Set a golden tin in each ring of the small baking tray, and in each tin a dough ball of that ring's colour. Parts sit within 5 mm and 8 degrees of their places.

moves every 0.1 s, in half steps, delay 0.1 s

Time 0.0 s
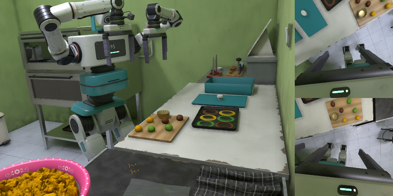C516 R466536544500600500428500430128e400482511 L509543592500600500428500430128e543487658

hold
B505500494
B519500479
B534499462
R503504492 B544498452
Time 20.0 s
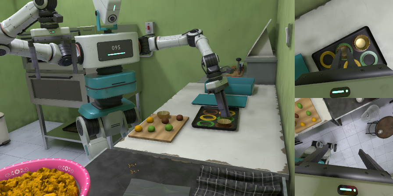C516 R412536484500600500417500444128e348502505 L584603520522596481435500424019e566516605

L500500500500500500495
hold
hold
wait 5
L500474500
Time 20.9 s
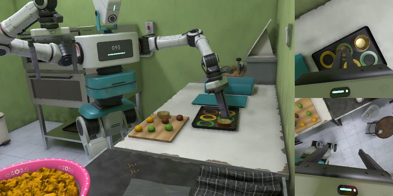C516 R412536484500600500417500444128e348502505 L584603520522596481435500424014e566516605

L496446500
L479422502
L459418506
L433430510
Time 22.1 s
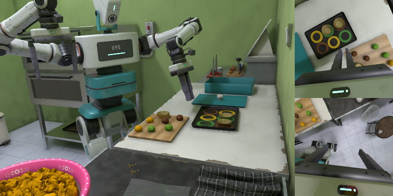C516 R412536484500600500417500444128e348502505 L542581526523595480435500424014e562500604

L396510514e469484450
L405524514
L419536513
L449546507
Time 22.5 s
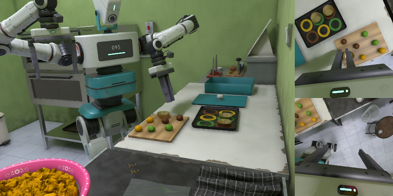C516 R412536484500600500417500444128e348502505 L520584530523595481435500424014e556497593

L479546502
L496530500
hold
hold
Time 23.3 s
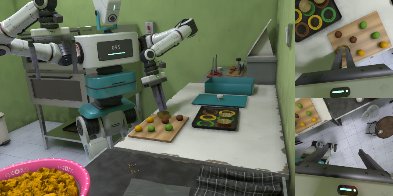C516 R412536484500600500417500444128e348502505 L513595531522596481435500424014e553502587

L502526499
L500514500
hold
hold
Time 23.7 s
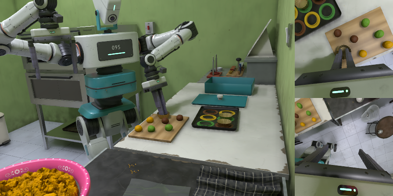C516 R412536484500600500417500444128e348502505 L513599531522596481435500424014e553505585

L500500500500500500505
hold
hold
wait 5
L500484500
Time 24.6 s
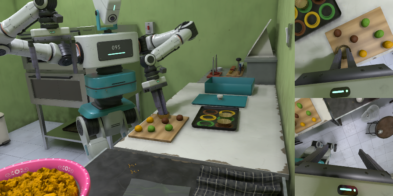C516 R412536484500600500417500444128e348502505 L513599531522596481435500424019e553505585

L500470500
L500466500
L500472500
L502484499
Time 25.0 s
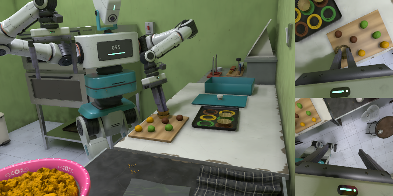C516 R412536484500600500417500444128e348502505 L513594531522596481435500424019e553502587

hold
L500500500
hold
L500502500
L500518500
L498532501e496510491
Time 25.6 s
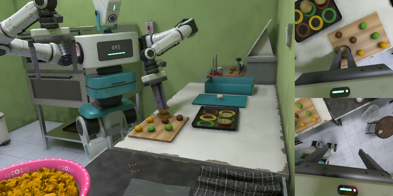C516 R412536484500600500417500444128e348502505 L513592531522596481435500424019e553501587

L498532501
L499524498
L500514500
hold
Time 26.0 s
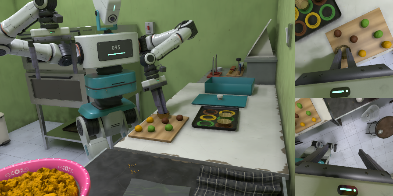C516 R412536484500600500417500444128e348502505 L513599531522596481435500424019e553504585

hold
L500500500500500500495
hold
hold
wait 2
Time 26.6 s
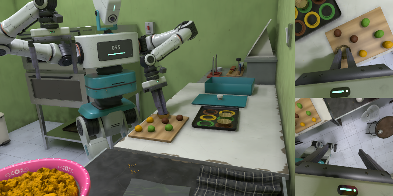C516 R412536484500600500417500444128e348502505 L513599531522596481435500424019e553504585

hold
hold
hold
L500500500500500500506
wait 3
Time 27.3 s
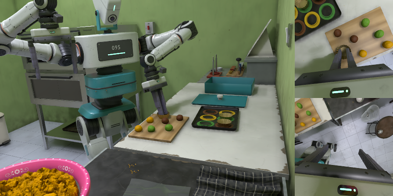C516 R412536484500600500417500444128e348502505 L513599531522596481435500424020e553504585

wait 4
L500486500
L500470500
L500466500
L500470500
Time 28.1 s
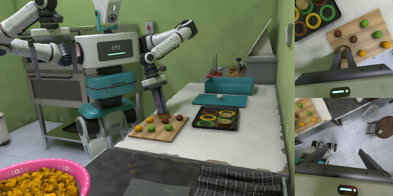C516 R412536484500600500417500444128e348502505 L513596531522596481435500424019e553503586

L500484500
hold
L502500499
hold
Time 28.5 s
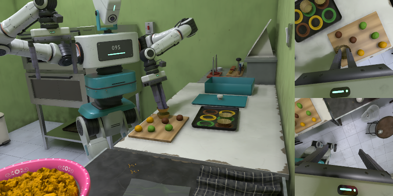C516 R412536484500600500417500444128e348502505 L513592531522596481435500424019e553501587

hold
L506476498
L515452494
L544450480
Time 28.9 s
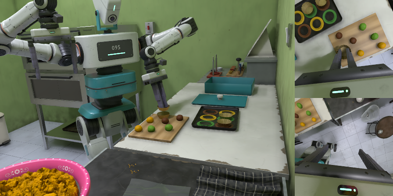C516 R412536484500600500417500444128e348502505 L514589530522596481435500424019e553500588

L573462467
L589476458
L594488456
L594498456e512512513
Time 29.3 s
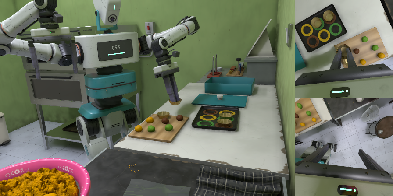C516 R412536484500600500417500444128e348502505 L530581523522596481435500424019e557498594

L594506456e506512504
L592518455
L587532459
L567552469
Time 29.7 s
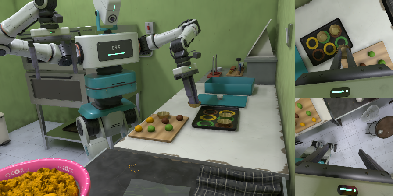C516 R412536484500600500417500444128e348502505 L550584513522596481435500424019e559502596

L545566478
L523566488499502498500
L509558494
L501544497
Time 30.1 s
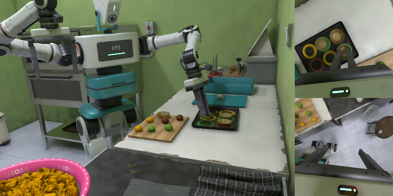C516 R412536484500600500417500444128e348502505 L559597509522596481434500425019e559511592

L498530501
L498514501
hold
hold
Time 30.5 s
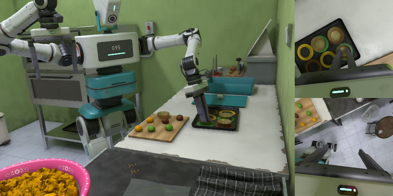C516 R412536484500600500417500444128e348502505 L559603509522596481434500425019e559514591

L500500500500500500495
hold
hold
hold
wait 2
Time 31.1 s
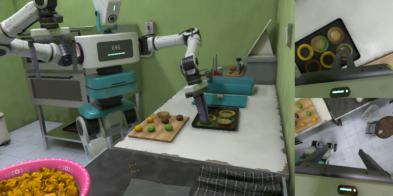C516 R412536484500600500417500444128e348502505 L559603509522596481434500425014e559514591

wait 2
L500474500
L496444501
L480422508
L460416518e498448516
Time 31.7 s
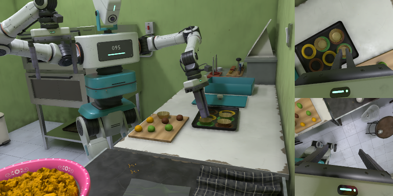C516 R412536484500600500417500444128e348502505 L558595509522596481434500425014e559511593

L437432532
L417456540
L406478544
L402492546
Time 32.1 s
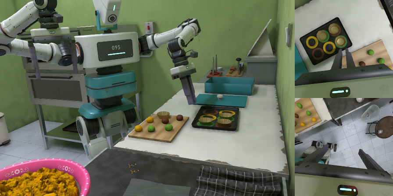C516 R412536484500600500417500444128e348502505 L543582516522595480434500425014e559502596

L400504546
L402510546e480482478
L409524543
L422540538
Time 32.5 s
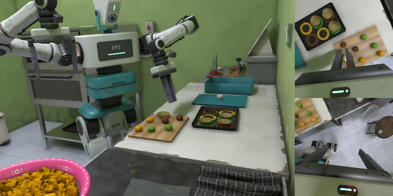C516 R412536484500600500417500444128e348502505 L522583527523595480434500425014e556497594

L453550523
L481548507
L494530502
L498510501
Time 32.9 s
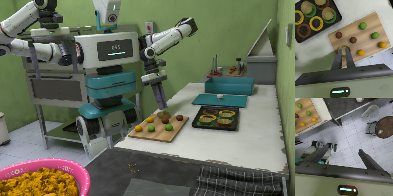C516 R412536484500600500417500444128e348502505 L513592531522596481434500424014e553500587

hold
hold
L502518499
L500534500
L498534501
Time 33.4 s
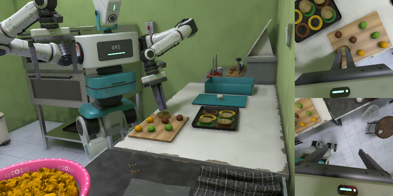C516 R412536484500600500417500444128e348502505 L513594531522596481434500425014e553502587

L499524498
L500514500
hold
hold
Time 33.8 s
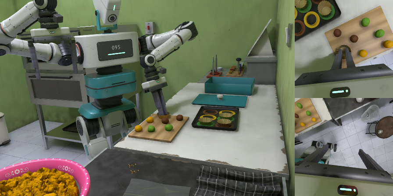C516 R412536484500600500417500444128e348502505 L513600531522596481434500425014e553505585

hold
L500500500500500500505
hold
hold
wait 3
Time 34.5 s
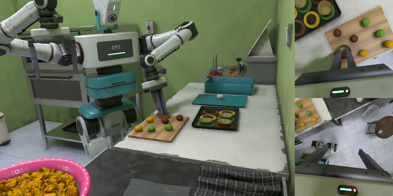C516 R412536484500600500417500444128e348502505 L513600531522596481434500425019e553505585

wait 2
L500484500
L500470500
L502466499
L500472500
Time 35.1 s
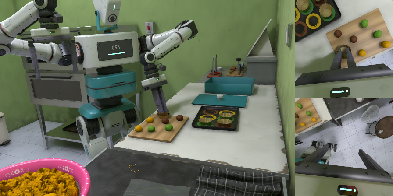C516 R412536484500600500417500444128e348502505 L513596531522596481434500425019e553503586

L500484500e494484502
L500494500
hold
hold
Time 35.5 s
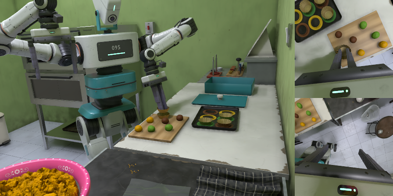C516 R412536484500600500417500444128e348502505 L513593531522596481434500425019e553500587

L502496499
L506476500
L518452501
L550448506
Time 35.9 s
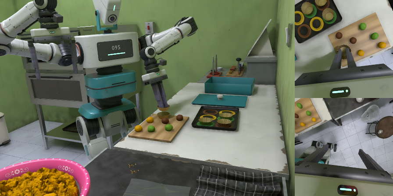C516 R412536483500600500417500444128e348502505 L514589531522596481434500425019e553499588

L584458510
L604476512
L610490512
L612498511
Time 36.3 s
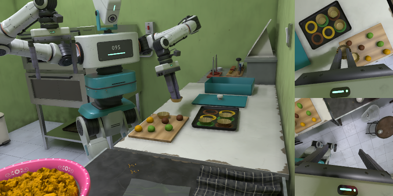C516 R412536484500600500417500444128e348502505 L532581533522596481434500425019e560497602

L610500512e523512564
L610500512
L610498512
L610500512
